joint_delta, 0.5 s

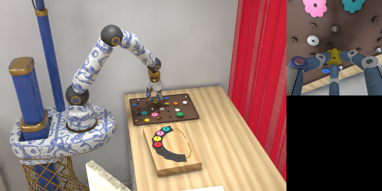R joints 5 28 28 115 -2 32 -97, 466 192 900, 6 24 -97, -48 86 18, 21, tips 0 -16 146, 17 10 147, -16 9 147. Torso joints 521. Base. Camera 245 -1366 1871, 8 85 -52, 99 -12 -4

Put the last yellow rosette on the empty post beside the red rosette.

R647411511532524592376485t500508496i489494495m512493494
